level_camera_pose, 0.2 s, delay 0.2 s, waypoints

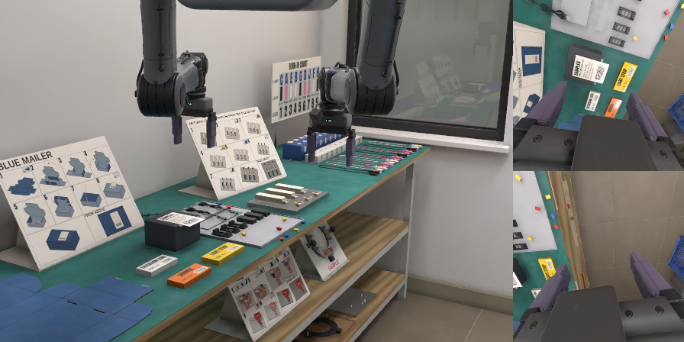R 201 408 1731, 0 100 0, 91 0 -41, 94. L -168 381 1814, 0 100 0, 91 0 -41, 94. Base. Camera 1476, 0 25 97, 100 -1 0
R550602683500600500591500459094 L458595703500600500591500459094 B500500500

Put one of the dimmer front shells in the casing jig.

L458595703500600500591500460094 B551440566
